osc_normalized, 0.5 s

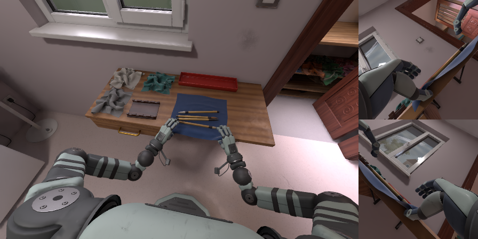R 472 -118 827, 80 38 -47, 43 19 88, 51, tips 12 7 105, 18 71 106, 3 72 105, -11 72 102. L 473 94 821, 79 -37 -49, -44 21 -87, 52, tips 13 -7 105, 18 -71 105, 3 -71 105, -11 -72 102. Base. Head 10 55. Camera 124 12 1408, 56 10 -82, 17 -98 0

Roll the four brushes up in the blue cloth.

[0.007, -0.009, -0.023, -0.014, -0.001, 0.000, -0.11, 0.001, 0.026, 0.000, -0.002, -0.029, 0.000, 0.000, -0.029, 0.000, 0.000, -0.034, 0.000, -0.010, 0.009, -0.013, -0.010, -0.014, 0.000, -0.10, -0.001, -0.028, 0.000, 0.000, 0.028, 0.000, 0.000, 0.029, -0.001, 0.000, 0.031, 0.000, 0.000, 0.000, 0.000, 0.000, 0.000]
